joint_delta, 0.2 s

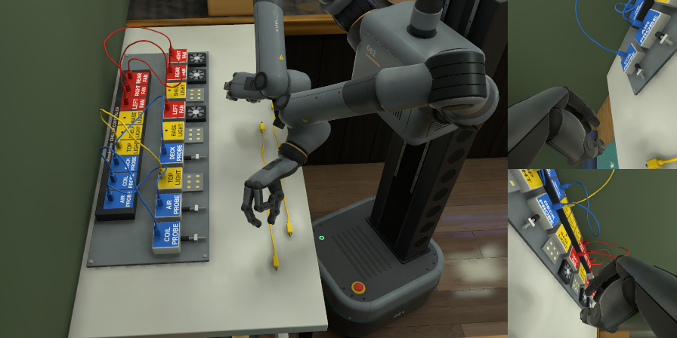R joints 132 49 -124 118 -92 101 -78, 417 -214 131, -24 -60 -76, 80 -57 20, 19, tips 17 29 124, 25 65 125, 6 65 125, -13 41 66. L joints 133 52 -127 117 -123 71 -100, 561 173 133, 29 58 -76, -96 15 -26, 19, tips 17 -29 123, 25 -65 125, 6 -65 125, -13 -40 67. Torso joints 562. Base. Camera 896 770 1040, -31 -60 -74, -89 46 0

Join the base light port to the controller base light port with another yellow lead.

R447407511502523520550501t500500500i500500500m500500500r500500500 L471466463531430520522501t500499500i500500500m500500500r500500499 B500500500
